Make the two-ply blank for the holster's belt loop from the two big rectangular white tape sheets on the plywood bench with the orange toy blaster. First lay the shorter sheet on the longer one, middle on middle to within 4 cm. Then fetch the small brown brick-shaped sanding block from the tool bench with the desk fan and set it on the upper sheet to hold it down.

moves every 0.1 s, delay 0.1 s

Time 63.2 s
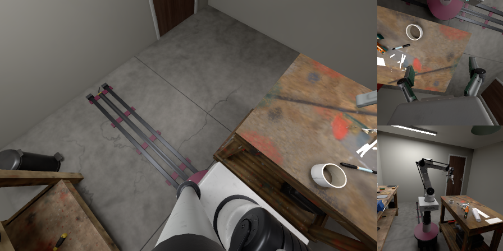C569 R605562282499600503405498531126e522488184 E543569

hold
E508497
E529488
E561476
E595462
E625451
E646442
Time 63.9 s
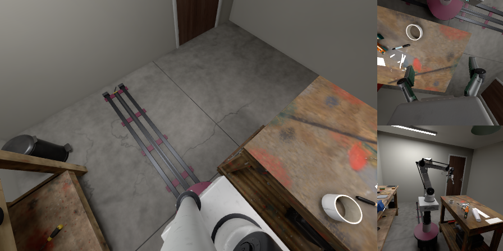C564 R612563259499600503412498548126e512490180 E554564

E656438
E654438
E641444
E618453
E585466
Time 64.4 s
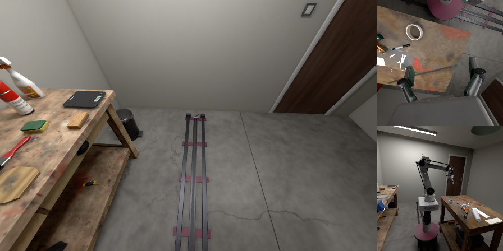C547 R598569170501600502471498596126e471495183 E598547

E550480
hold
hold
hold
hold
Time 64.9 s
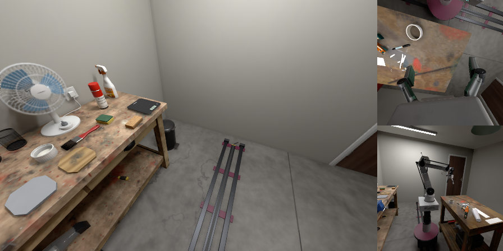C540 R577571143502600502500498600126e458498192 E615540

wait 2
E497500
E486500
E465501
E438501
E410502
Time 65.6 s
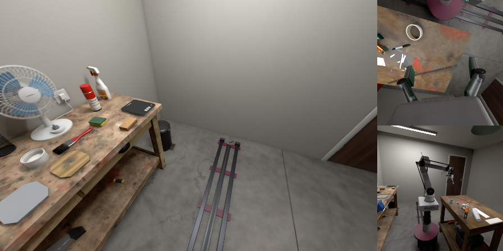C540 R582571148502600502493498600126e461498189 E611540

E384502
E361502
E343502
E329503
E321503
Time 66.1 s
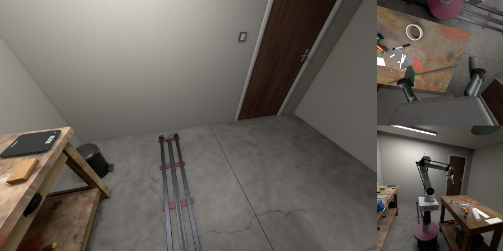C541 R614571215500600503434498575126e493497173 E573541

E318503
E320503
E329502
E342502
E361502
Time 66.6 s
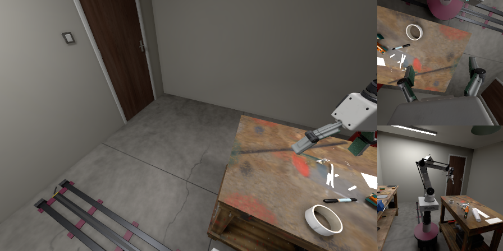C542 R580571312498600502400498492126e540497190 E520541

E384502
E411502
E440501
hold
hold
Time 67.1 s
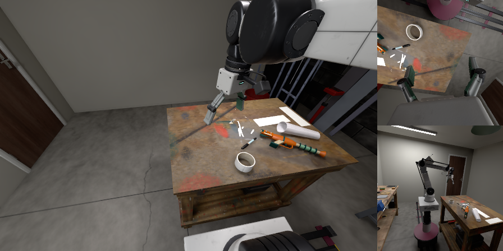C542 R527570340497600501418498442126e555497215 E490542

hold
hold
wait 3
B500497500
B500487500
B500471500
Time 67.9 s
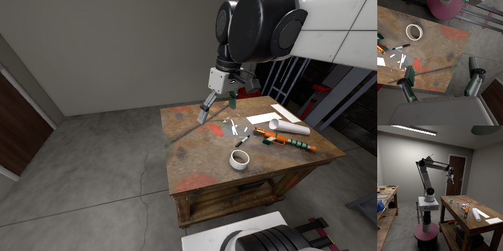C542 R523570341497600501420498440126e555497217 E488542

B500455500
B501445500
B501441500
B500444500
B500451500
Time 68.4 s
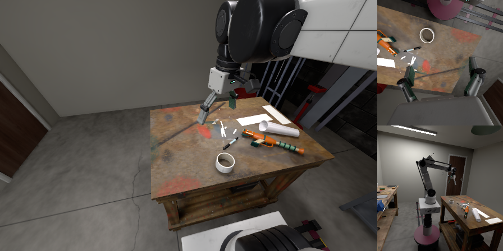C542 R523571341497600500420498440126e555497217 E488542

B500464499
B500479499
hold
hold
hold
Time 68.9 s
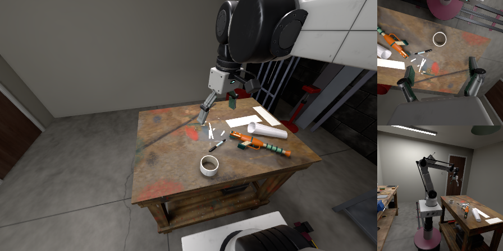C542 R523570341497600500420498440126e555497217 E488542

hold
hold
hold
R513505508501495499460
R526510516501490498460
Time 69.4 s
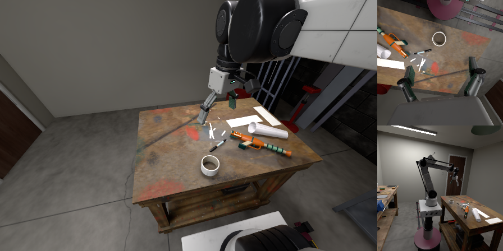C542 R523570341497600500420498440126e555497217 E488542

R542517526502482496460
R553521533502476495460
R560523537503471493460
R563524539504468493460
R564525540505464492460
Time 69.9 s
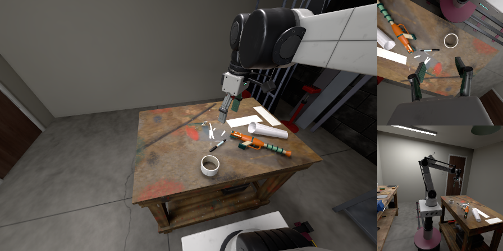C542 R538576351501600502436502423069e549495223 E488542

R564525539505462491470
R565525540505460490500
R565525540505459490500
R565525540505457490500
R564525540505456490500
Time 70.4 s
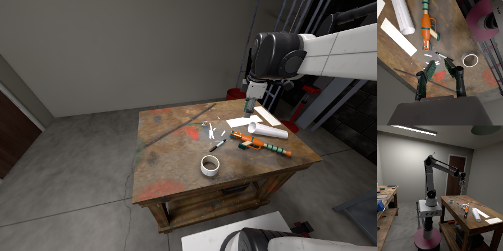C542 R562586366508599511481512403025e545492237 E488542

R564525540506455489500
R564525540506454489500
R564525541506454489500
R564525541506454489500
R564525541506455489500
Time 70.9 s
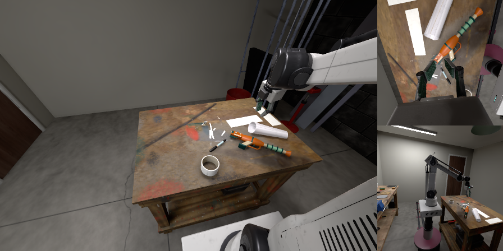C542 R587596382510597523541518410025e547491255 E488542

R564524540506455490500
R564524540505456490500
R563525540505457490500
R563525540505458490500
R563525540505460491500
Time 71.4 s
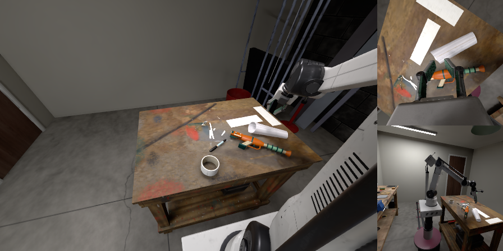C542 R611605398504594535586515451025e558494275 E488542

R563525539505462491500
R563525539505464492500
R561525538504467493500
R559523536504471493500
R551520531503477494500
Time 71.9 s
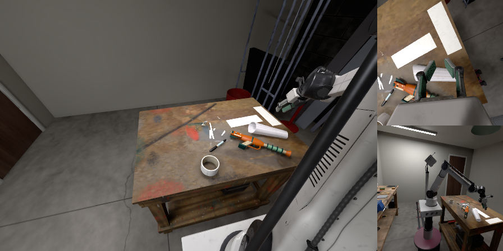C542 R635615414495591540600506500025e575504295 E488542

R540516525502482496500
R525511516501489497500
hold
R505502503501498499500
hold
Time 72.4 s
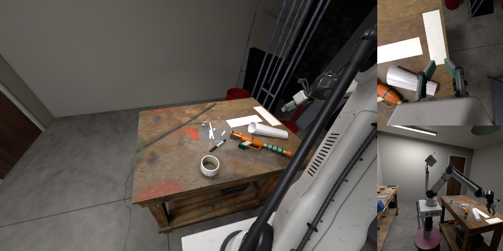C542 R649621423490591540597500524025e587514306 E488542

R501500500
hold
R500501500
R497511501
R494522501
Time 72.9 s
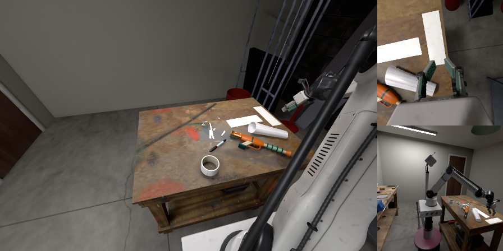C542 R650621424490591541597500524025e587514306 E488542

R491534502
R490542502
R491545502
R493546502
R495540501
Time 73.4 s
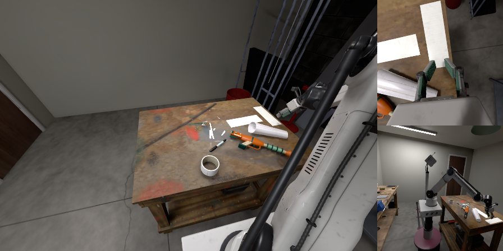C542 R647635424490591541597500524025e589517310 E488542

R497532500
R499521500
hold
hold
hold
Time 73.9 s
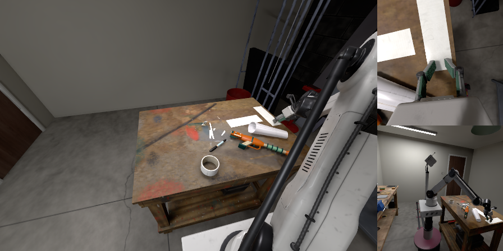C542 R646645424490591541597500524025e592522315 E488542

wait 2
R500502500
R500504500
R500505500
R500506500
R500506500
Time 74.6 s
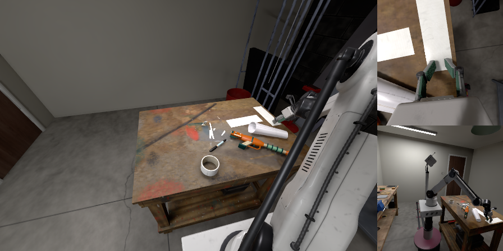C542 R646646424490591541597500524025e592522315 E488542

R500507500
R500507500
R500500500
hold
hold
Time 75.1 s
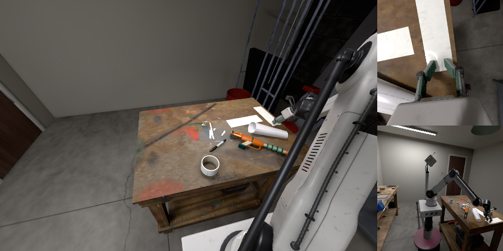C542 R646647424490591541597500524025e592523316 E488542

hold
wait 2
R499490502
R498479504
R498464507
R497454509
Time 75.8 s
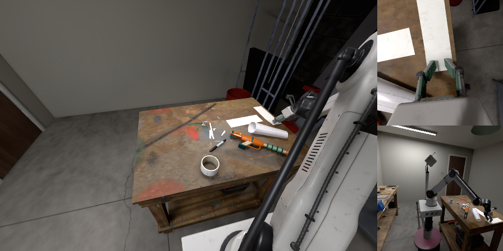C542 R646645425490591541597500524025e592522315 E488542

R497444513
R496437515
R496432519
R495430522501501500500
R494429525501505500500
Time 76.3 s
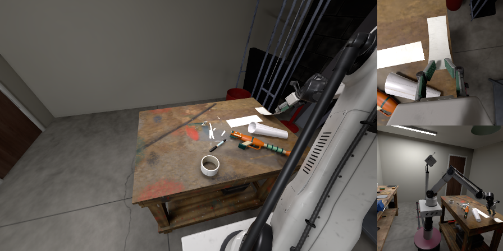C542 R644624430490591541597500524025e586516310 E488542

R493429527501511500500
R492431526500517500500
R489435525501522500500
R481444520501525500500
R471453514501526500500
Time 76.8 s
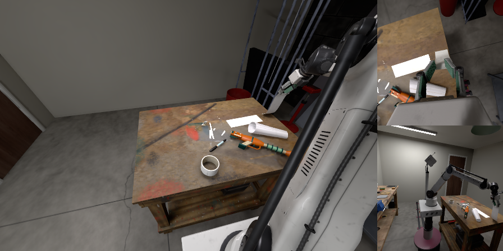C542 R642597439495591541599500510025e580511308 E488542

R462466506501527500500
R455477499500527499500
R453487494500527499500
R451494491500526499500
R452497490501526500500
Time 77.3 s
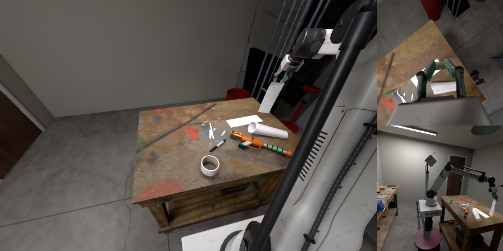C542 R628584442511591540597500475025e569505302 E488542

R452498489501526500500
R452499489500526500500
R452499489500526500500
R451499489500527500500
R451499488500527500500
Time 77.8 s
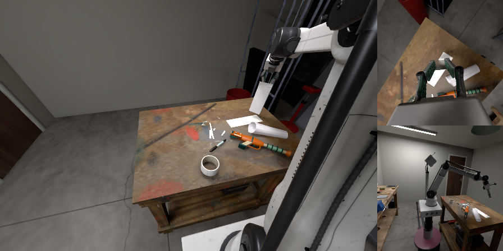C542 R609583437524590535582500443025e559500296 E488542

R450500487499527500500
R448502487499526500500
R446504486499526500500
R444507486500526500500
R444510485500525500500
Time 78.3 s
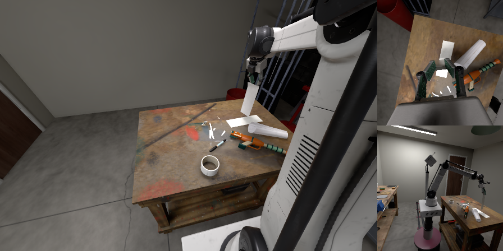C542 R590583432535591524557500418025e552499294 E488542

R445513485500523500500
R450514486500519500500
R457513488499514500500
R466511490499509501500
R475509493
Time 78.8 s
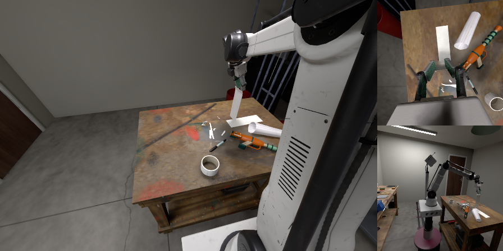C542 R569587426541590514531500405025e546499295 E488542

R484506496
hold
R497501499500500500500
hold
hold
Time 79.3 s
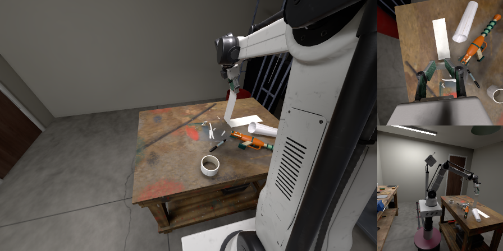C542 R563590424541591511527500404025e544499295 E488542

hold
hold
R506504502
R513510504
R523516506
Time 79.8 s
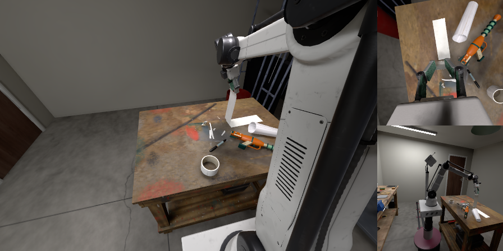C542 R563590424541591512528500404025e544499295 E488542

R529521508
R535523509
R538523510
R541522511
R542521511
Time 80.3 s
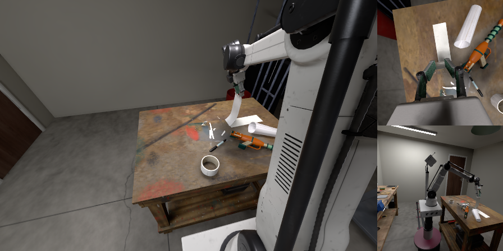C542 R574597428541591511527500404025e547502300 E488542

R542522511
R541524511
R540526511
R539527511
R537529510
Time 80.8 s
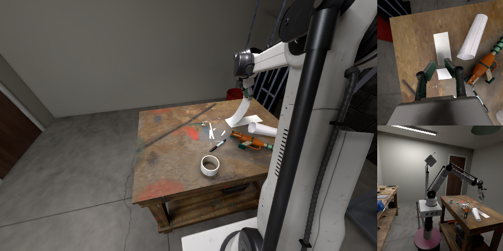C542 R590606432541591511527500404025e552506307 E488542

R536530509
R535532509
R534534509
R532535509
R532536508
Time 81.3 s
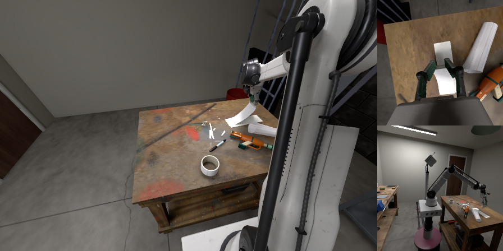C542 R603618436541591511528500404025e558511316 E488542

R531536508
R531537508
R531536509
R531534509
R531528508
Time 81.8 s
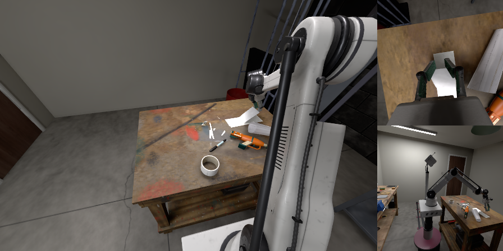C542 R616632440541591511528500404025e564519325 E488542

R528521507
R520512505
R512506503
hold
hold
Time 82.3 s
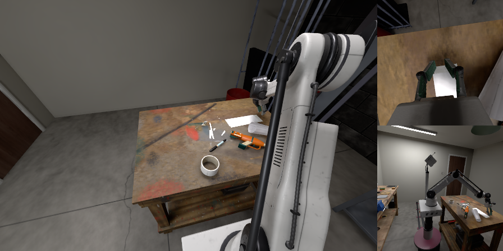C542 R625640442541591511527500404025e569525330 E488542

hold
hold
R501484500
R502468500500499500500
R501449497500496501500
R498439492500493501540
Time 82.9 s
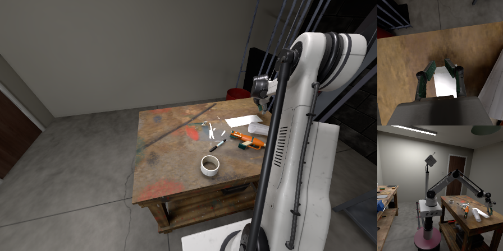C542 R626637442541591511528500404025e569524328 E488542

R491438482500488501540
R483443470500484500540
R474455459500481500540
R467466450499479501537
R462477445499477501500
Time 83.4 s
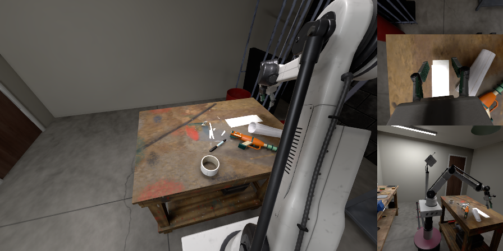C542 R622615435538591517542500409067e565511313 E488542

R460484443498476501500
R459488443499475501500
R459491443498475502500
R459491444499475502500
R459491443498475502500
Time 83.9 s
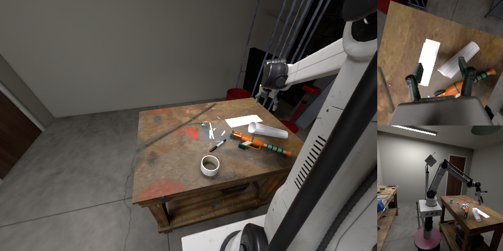C542 R607608413530592527569499427090e557497288 E488542

R459491443498475502500
R459491442498476502500
R458491441499476502500
R458490441499477501500
R459490442499479501500
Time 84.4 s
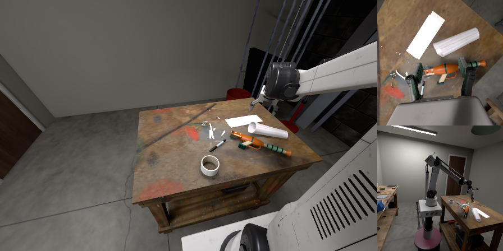C542 R592604391518593533589500454090e549491263 E488542

R461491446499482501500
R467493453499486501500
R474495463499490501500
R484497476499493501500
hold
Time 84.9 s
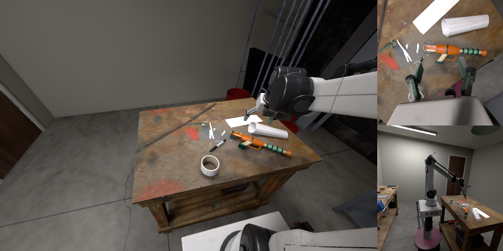C542 R578601371509593536597500476090e543492238 E488542

hold
R499500499
hold
hold
B500500499
B500500497
